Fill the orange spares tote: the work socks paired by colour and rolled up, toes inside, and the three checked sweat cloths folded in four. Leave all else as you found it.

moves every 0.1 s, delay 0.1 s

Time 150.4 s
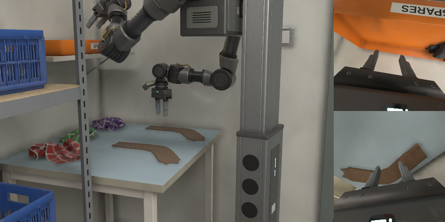C510 R489587720500600500440500580050e561540690 L417480692432560541448500414054e444502613

L533502474508500512497
L525502481506500509500
L516501488503500506497
L509501494501500503500
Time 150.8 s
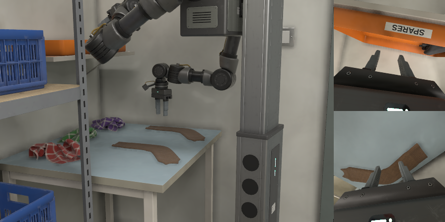C510 R489586719500600500440500580050e561540690 L428481683424545546448500414051e437500603

L504500497501500501497
hold
L500500499500500500497
L500500500
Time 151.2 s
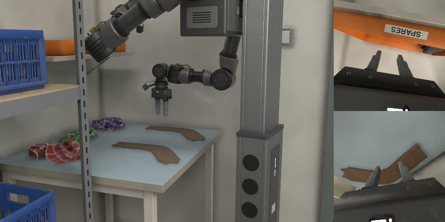C510 R489586720500600500440500580050e561540690 L431481682423542547448500414042e436499601

hold
hold
hold
L500499501
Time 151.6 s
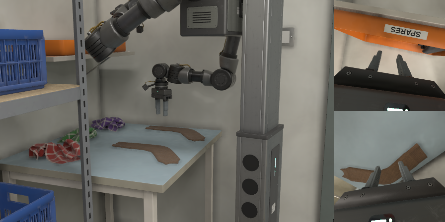C510 R489586720500600500440500580050e561540690 L431481682423543547448500414042e436499602

hold
hold
hold
L502503501500501500500
L506514504498503499500
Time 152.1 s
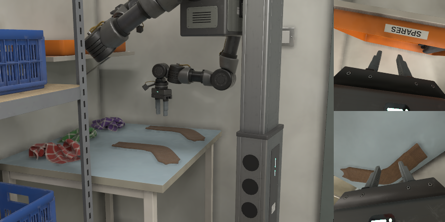C510 R489586720500600500440500580050e561540690 L431481682423542547448500415042e436499602

L515537510494506496500e508514496
L528564515489511493500e515522493
L543590517485515490500e521530489
L559610513483519488500e528536485
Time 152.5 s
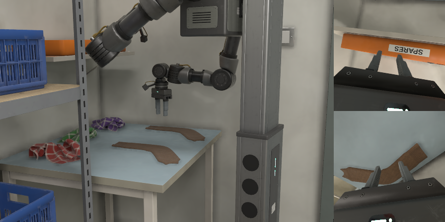C510 R489586720500600500440500580050e561540690 L441503687433555550437494422042e441506599

L575625504482521487500e534541481
L589630490483523486500e539543477
L599628476484523485500e542542474
L603616464486522486500
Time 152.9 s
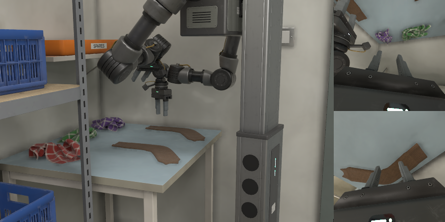C510 R489587720500600500440500580050e561540690 L472552685460576550417492446042e454521592

L602601456488521487500e544533472
L594581454491518489500e542528473
L578560457494515491500
L557540466496511493500
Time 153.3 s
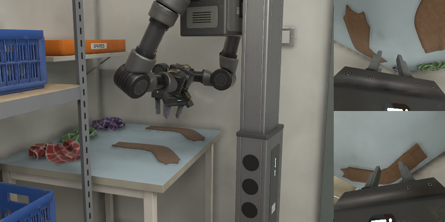C510 R489586720500600500440500580050e561540690 L505583670482586547406498466042e466530585

L533522479
L514509490499503498500
L503502498
L500500500
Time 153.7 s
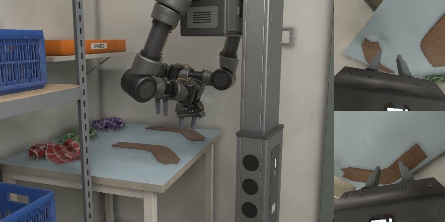C510 R489586720500600500440500580050e561540690 L517591663489588546404502474042e472533581

hold
hold
hold
hold
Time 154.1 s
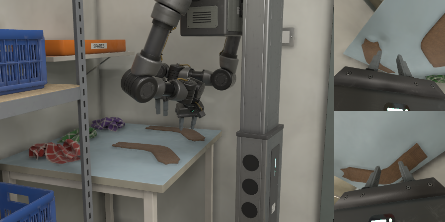C510 R489586720500600500440500580050e561540690 L517591663490588546403502474042e472533581

L499500499
hold
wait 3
R500500500500499500500
R499501501500496501500
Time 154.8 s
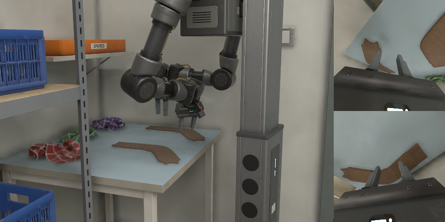C510 R489586720500600500440500580050e561540690 L517591663490588546403502474042e472533581

R498501502500493502500
R496502502500489503500
R495503503500485503500
R495504504501482504500
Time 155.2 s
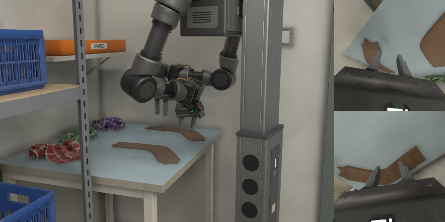C510 R488587720497600500432498573050e561540689 L517591663490588546403502474042e472533581

R494505505502479505500
R493505506502476506500
R492505507503473506500
R492505508504470506500
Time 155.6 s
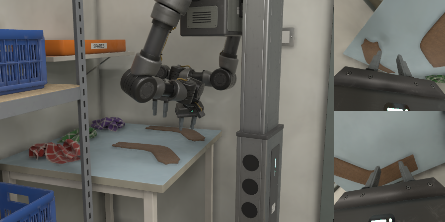C510 R486589722492600500416493554050e560540688 L517591663490588546403502474042e472533581

R492506508506468507500e504501498
R492506509507467507500e505501496
R493506510509467507500e504501495
R493505511510466506500e501500495
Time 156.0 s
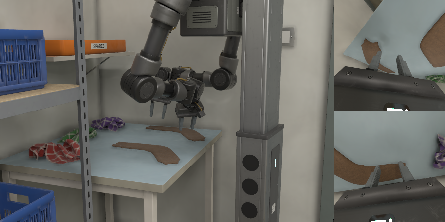C510 R483591726481598502402481508050e561540687 L517591663490588546403502474042e472533581

R493505511511466506500e501501495
R494505512513466505500e501500496
R495505512513467504500e502500496
R496505511514468504500e501500496
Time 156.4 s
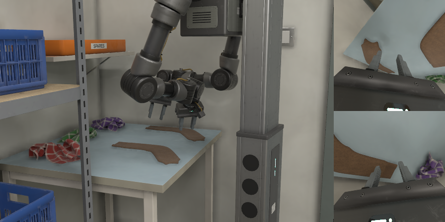C510 R480593730472596506411476461050e561540685 L517591663490588546403502474042e472533581

R497505511514470503500e501501496
R497504510514473502500e501501496
R498503510513476502500e501500497
R499503510512478501500e501500497
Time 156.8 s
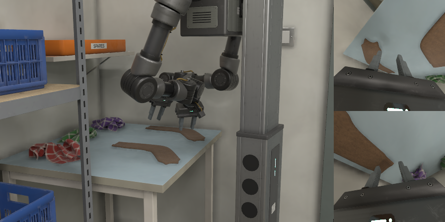C510 R479595734465593511434484427050e562540683 L517591663490588546403502474042e472533581

R500503509511480501500e501500497
R500502507510484500500e501500497
R500501505508487500500e501500498
R499501504507490500500e500500499
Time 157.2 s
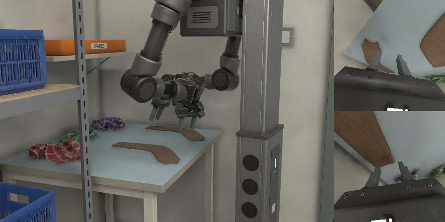C510 R479596738461591515455495411050e562540682 L517591663490588546403502474042e472533581

R499501503504494500500e500500499
R500500501502497500500
hold
hold
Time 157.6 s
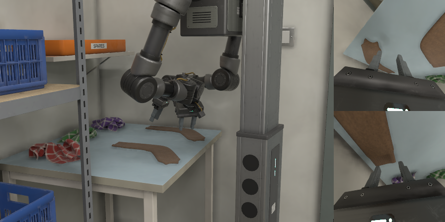C510 R478596739459590516462500407050e562540682 L517591663490588546403502474042e472533581

R500500500
hold
R500500500500500500493 L501500501
R500501501 L503501505
R500502501 L505503510502500500500
